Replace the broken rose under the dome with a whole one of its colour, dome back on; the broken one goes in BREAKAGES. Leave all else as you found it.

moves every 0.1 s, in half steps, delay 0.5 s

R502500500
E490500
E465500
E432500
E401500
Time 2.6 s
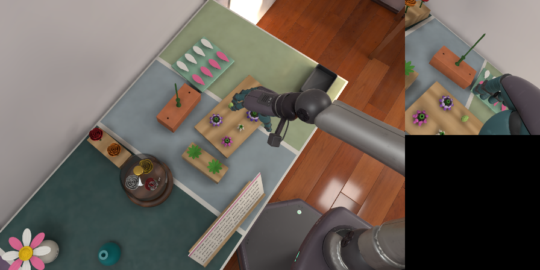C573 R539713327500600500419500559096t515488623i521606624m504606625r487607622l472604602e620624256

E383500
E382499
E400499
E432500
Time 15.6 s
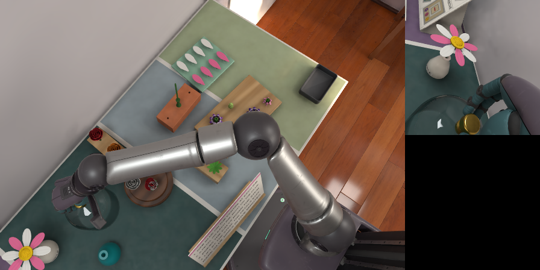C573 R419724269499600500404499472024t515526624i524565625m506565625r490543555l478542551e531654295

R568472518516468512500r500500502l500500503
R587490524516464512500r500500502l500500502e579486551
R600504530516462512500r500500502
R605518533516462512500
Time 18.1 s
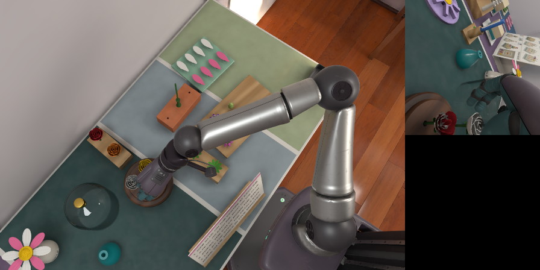C573 R466734285463591521452500412053t515513624i523580625m506580626r490540566l479539559e576661324

hold
hold
Rt500505500i500495500m500495500
hold
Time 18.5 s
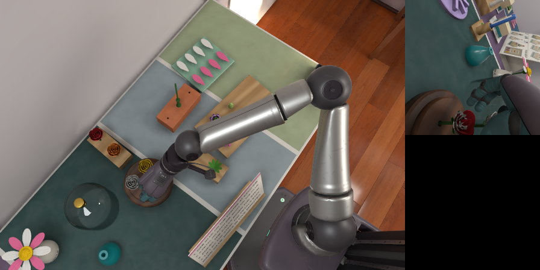C573 R466743285463591520452500412053t515513624i523580625m506580626r490540566l479539559e574663325

Rt500505500i500495500m500495500
Rt500504500i500495500m500494500
Rt500504500i500495500m500495500
Rt500504500i500495500m500494500
Rt500501500i500495500m500494500
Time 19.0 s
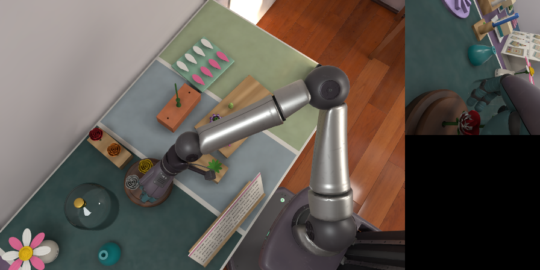C573 R466744285463591520452500412048t515515624i523578625m506578626r490540566l479539559e574663325

Rt500499500i500498500m500500499
Rt500503499i501500500m500499499r500500499l500500499
Ri500501500r500501498
Rt500505500m500498500l500500498
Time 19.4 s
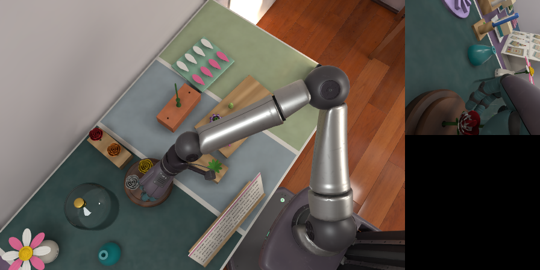C573 R466744285463591520452500412037t515520625i523572625m506572626r490540566l479539559e574663325

Ri500499500r500500498
Rt500503500r500500499
hold
hold
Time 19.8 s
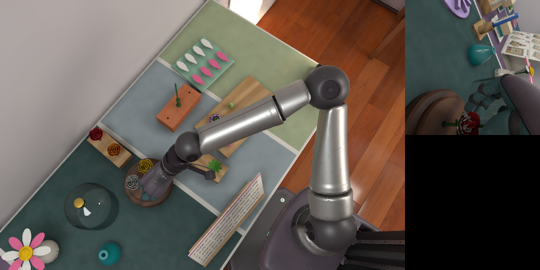C573 R466744285463591520452500412036t515519624i524570626m506570625r490540566l479539559e574663325

R503484500
R503470500
R501454498
R502448497e515490496
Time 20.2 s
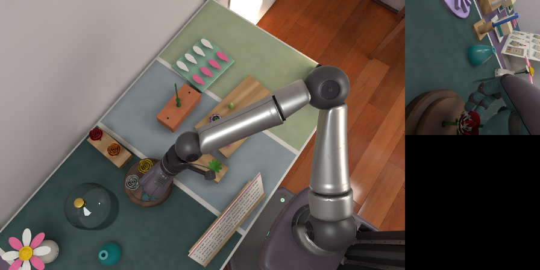C573 R466744285463591520452500412036t515520625i524571626m506571626r490540564l479539557e574663325

R501450498
R503460500
R503476500
R501488498
hold
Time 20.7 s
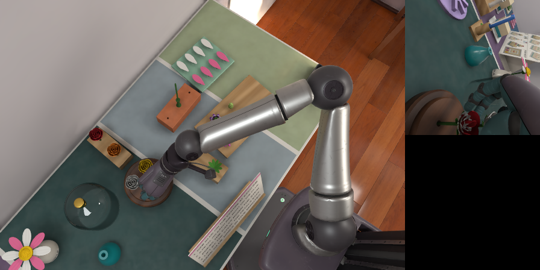C573 R466739285463591521452500412036t515520625i524571626m506571626r490540564l479539557e576661324

hold
hold
Re499488492
Re495464474
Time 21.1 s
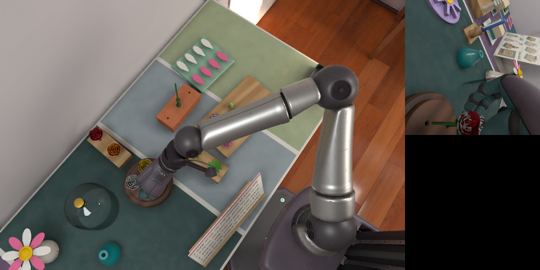C573 R466732285463591521452500412036t515520625i524571626m506571626r490540564l479539557e578660324

Re491444458
Re487436450
Re487440448
Re485446446
Re482450447
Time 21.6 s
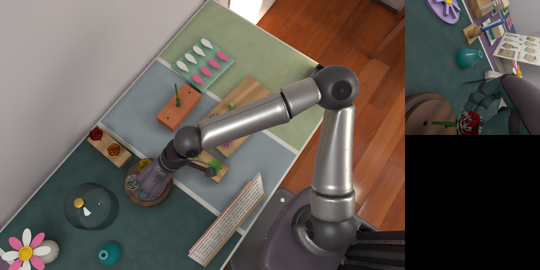C573 R466732285463591520452500412036t515520625i524571626m506571626r490540564l479539557e577658322

Re482452447
Re481456446
Re481460446
Re479462445
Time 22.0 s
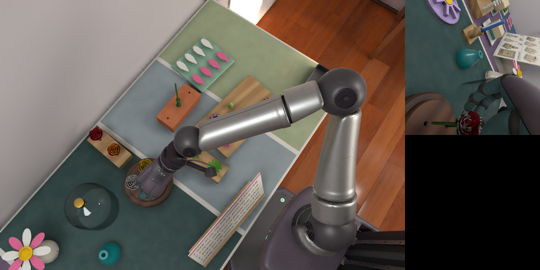C573 R466732285463591520452500412036t515520625i524571626m506571626r490540564l479539557e575648313

Re477464443
Re474466441
R503494500e479470442
R506478502497506500500e495472449
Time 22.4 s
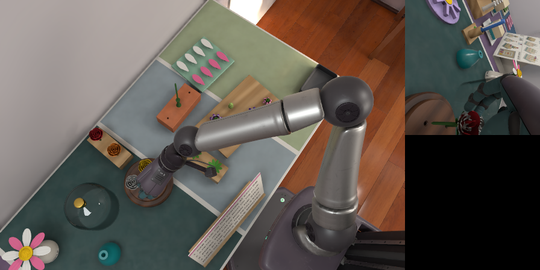C573 R466732285463591520452500412036t515520625i524571626m506571626r490540564l479539557e572640304

R514456508492512501500e518472456
R535436523486522499500
R554426538480528500500
R570436547476534499500
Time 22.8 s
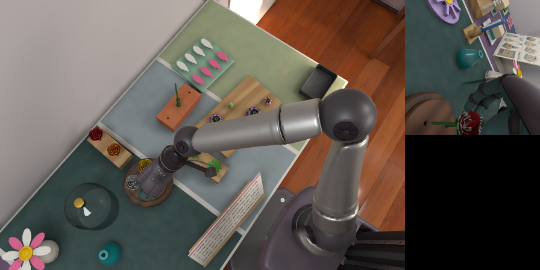C573 R466732285463591520452500412036t515520625i524571626m506571626r490540564l479539557e568634294

R577454550474536498500
R584472555474538498500
R590482560474538498500
R598490566474540498500
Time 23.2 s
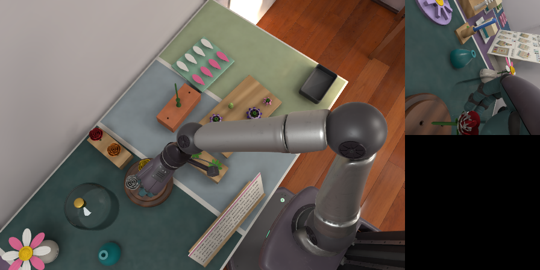C573 R470725287465592519444495417036t515520625i524571626m506571626r490540564l479539557e574628285

R605496570474538498500
R611504572476538499500
R614508575476536499500
R616510576476536499500
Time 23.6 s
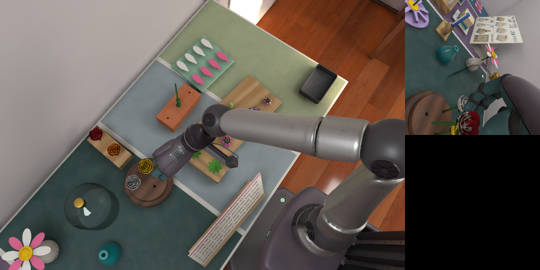C573 R483717296469594512428484433036t515520625i524571626m506571626r490540564l479539557e584624276

R616512576476536499500
R614514577476536499500
R616516576477536498500
R616518576475536497500
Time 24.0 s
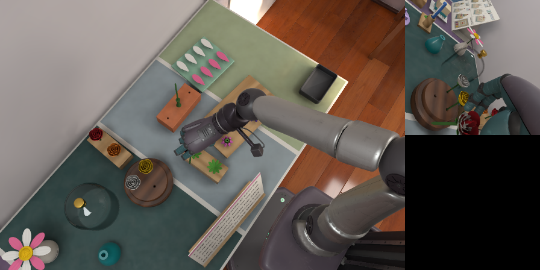C573 R501717308471596504414476454036t515520625i524571626m506571626r490540564l479539557e588623270

R616520576475536497500
R614522575476536499500
R614524575476536499500
R612526573476536499500
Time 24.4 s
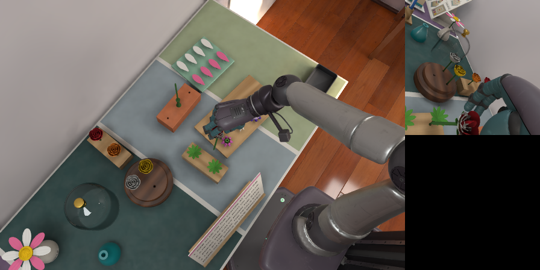C573 R521719321471595496407470478036t515520625i524571626m506571626r490540564l479539557e592623272

R614530575477536498500
R612532573477536498500
R612536573477536498500
R611536572476536499500
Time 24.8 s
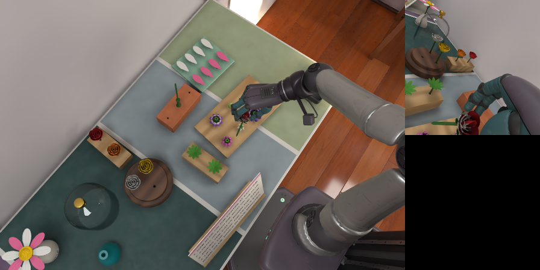C573 R541722334470595488405470504036t515520625i524571626m506571626r490540564l479539557e598626279

R611538572476536499500
R612540571477536498500
R612540571477536498500
R609540571477538498500
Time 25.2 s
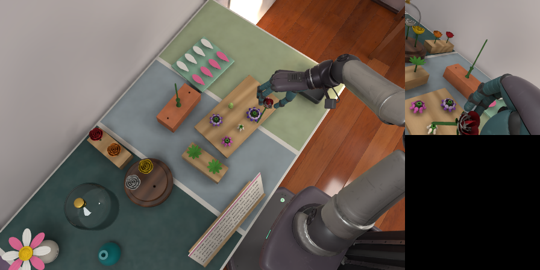C573 R561728347467592481408473529036t515520625i524571626m506571626r490540564l479539557e606632288

R609540571477536498500
R609540571477536498500
R609540568477536498500
R604538565478534499500
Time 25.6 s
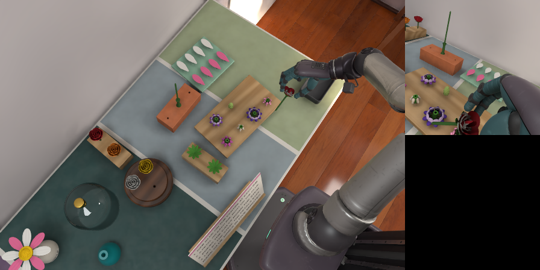C573 R580734360462589475417479551036t515520625i524571626m506571626r490540564l479539557e614640297

R591534558480530500500
R571526545486524499500
R549518531488518499500
R525508516
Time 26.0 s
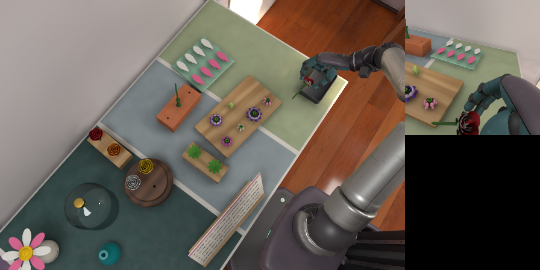C573 R599741373457586471430489571036t515520625i524571626m506571626r490540564l479539557e621650305

hold
hold
R500498497501500498500
hold
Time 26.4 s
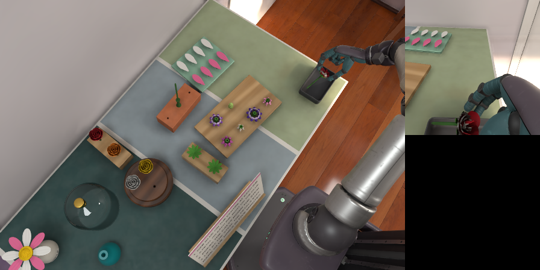C573 R614747383452582469443498582036t515520625i524571626m506571626r490540564l479539557e625660311

hold
R498508499
R497524498
R497536498
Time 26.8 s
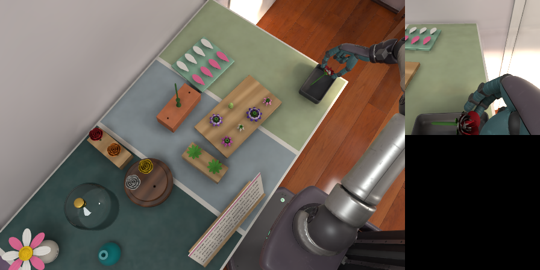C573 R617748384451582469446500584036t515520625i524571626m506571626r490540564l479539557e625661312

R497542498
R497540498
R498534499
R500522497
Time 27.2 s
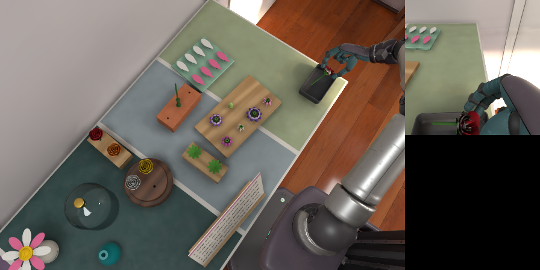C573 R617749384452582469446500584036t515520625i524571626m506571626r490540564l479539557e626661312

hold
R500502497
hold
hold
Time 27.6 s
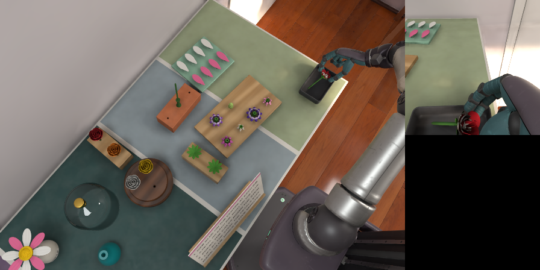C573 R616756384452582469446500584036t515520625i524571626m506571626r490540564l479539557e627665314

hold
hold
R497498498
hold
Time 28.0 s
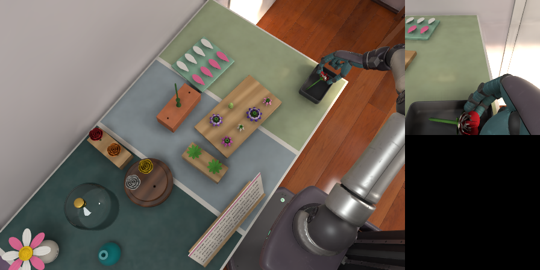C573 R616758384452582469446500584036t515520625i524570626m506571626r490540564l479539557e627666314

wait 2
R498498499t500502500m500498500
R498494499t500501500m500499500
R498482499t500499500i500501500m500501500
R497466498t500497500i500504500m500504500
R492454494503496500500t500494500i500507500m500507500
R480448487504494501500t500492500i500509500m500509500r500500501l500500501
R451452476508490499500t500496500r500500502l500500502
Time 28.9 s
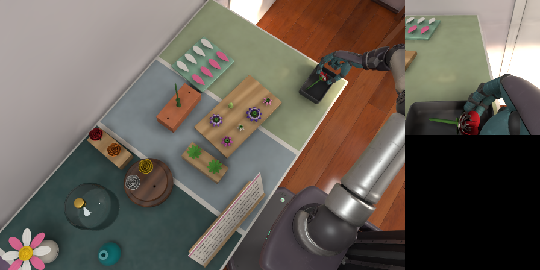C573 R616758384452582469446500584036t515520625i524570626m506571626r490540564l479539557e627665314

R421462462510488497500m500503499
R397470451517478498500
R388476447522472497500
R380478443525468496500
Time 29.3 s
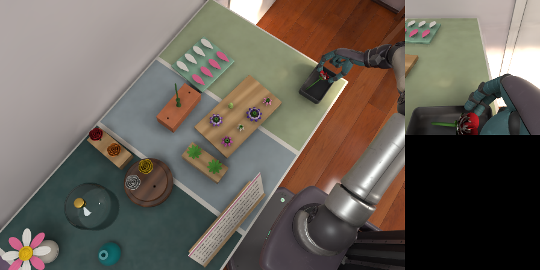C573 R615752383452582469445499584045t515515625i524576626m506576626r490540564l479539557e626661312

R377478441524468495500
R374478439524468495500
R374480439524470495500
R374480439522472497500
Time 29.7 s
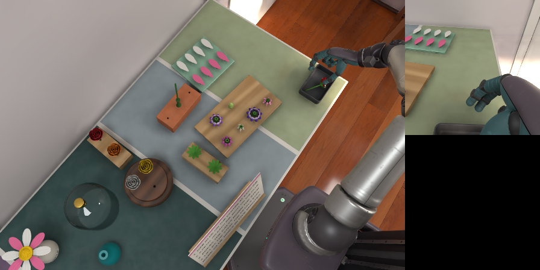C573 R602746377456585471437494578053t515513625i524580626m506581625r490540566l479539559e620650306

R375480437521472496500
R375480437521472496500
R374480439522472497500
R373482440522472497500
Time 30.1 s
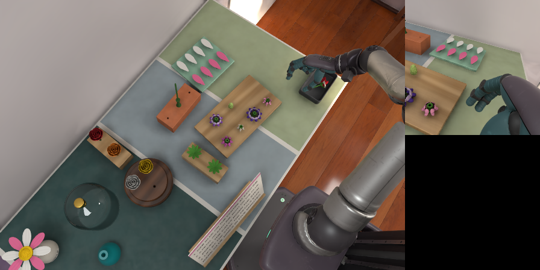C573 R581742368464590477423486563053t515513625i524580626m506581625r490540566l479539559e613641300

R371482442521472498500
R372482445520472497500
R371484446521472496500
R370484451522472497500
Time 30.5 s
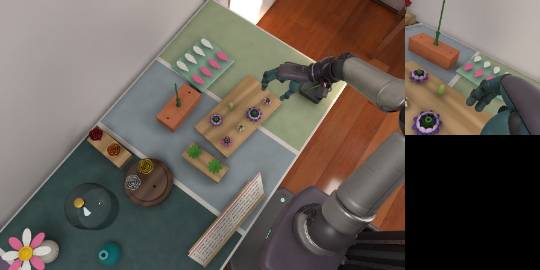C573 R559739357470594483414481547053t515513625i524580626m506581625r490540566l479539559e605635294

R369486452522474497500
R368488457522474497500
R368488459522472497500
R367490464521472498500
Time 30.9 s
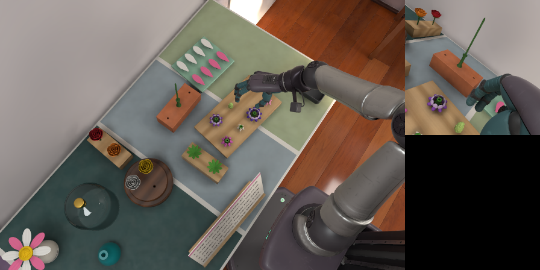C573 R536737348474596490407478528053t515513625i524580626m506581625r490540566l479539559e598631290

R366490465521472498500
R365492470522474497500
R364492471522472497500
R365492474522472497500
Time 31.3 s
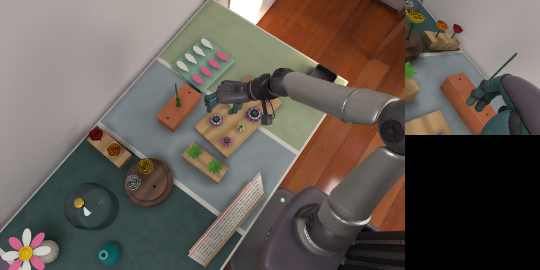C573 R513735340478598499403478510053t515513625i524580626m506581625r490540566l479539559e591631292

R363494476521474498500
R363494476521474498500
R366494475522474497500
R366494475522472497500
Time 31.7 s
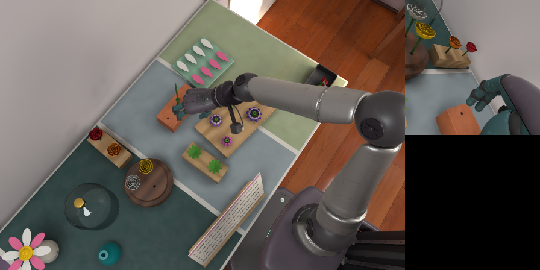C573 R490733335479598508402480490053t515513625i524580626m506581625r490540566l479539559e580633296

R366494475522472497500
R365494477522472497500
R368494477522474497500
R372494477521474498500
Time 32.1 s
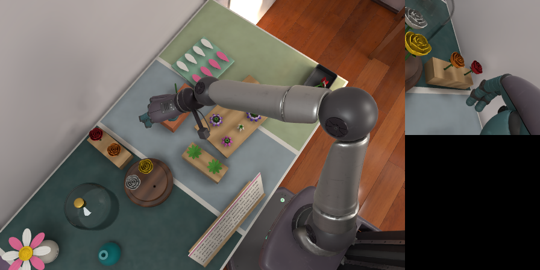C573 R465733332479596517405485472053t515513625i524580626m506581625r490540566l479539559e564638299

R384496479518476499500
R410496483516482499500
R438496489511488498500
R468496493507494500500
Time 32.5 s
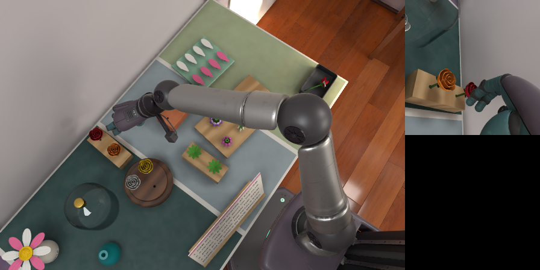C573 R441732328478594526411492455053t515513625i524580626m506581625r490540566l479539559e545645297

hold
hold
hold
hold
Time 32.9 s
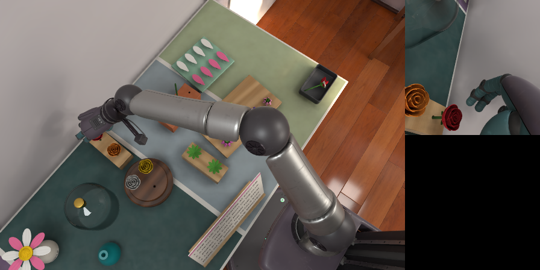C573 R422731325476591533418499443053t515513625i524580626m506581625r490540566l479539559e532653295

hold
R504498501
R506498502
hold
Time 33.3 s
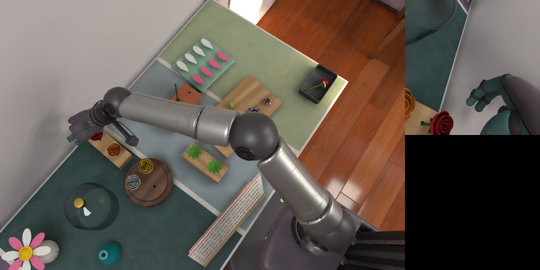C573 R419731324475591535419500441053t515513625i524580626m506581625r490540566l479539559e530655294

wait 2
R504514501e494506501
R507532500e494512505
R507550500e490520510
R504556501e489524514
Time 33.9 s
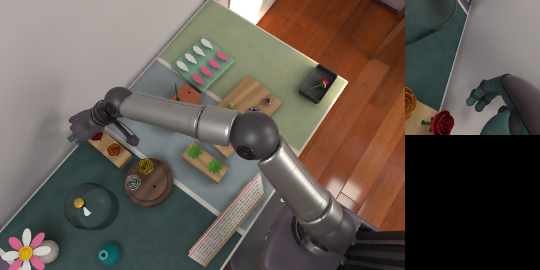C573 R419731325475591534419500441053t515513625i524580626m506581625r490540566l479539559e530654295

R504552501e489524514
R503540500e490520513
R503524500e494514508
Re496508505
hold
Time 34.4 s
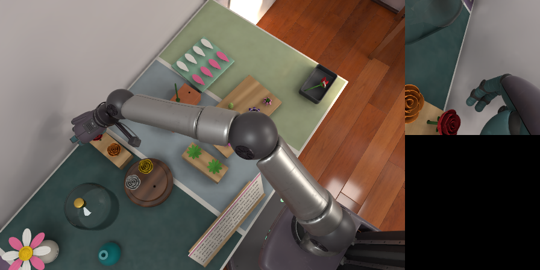C573 R420737325475591535419500441053t515513625i524580626m506581625r490540566l479539559e529657296

hold
Rt500506500i500495500m500495500
hold
Rt500506500i500495500m500495500
